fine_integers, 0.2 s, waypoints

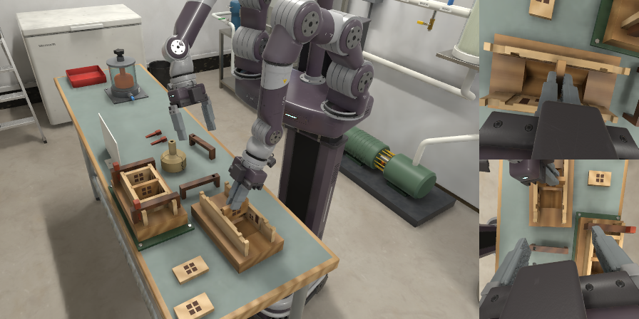R 434 -44 270, 10 46 -88, 99 -1 10, 94. L 449 118 116, 42 -9 -90, -21 -98 0, 11. Base. Camera 982 615 782, -60 -55 -58, -69 72 3
43434,-4362,26992,-19764,-20128,-5884,9364,44914,11776,11558,30011,-3135,6842,1064,0,0,0

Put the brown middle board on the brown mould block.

43429,-4381,26992,-19759,-20126,-5893,9364,44836,11683,10968,29989,-3141,6826,23,6,-7,0
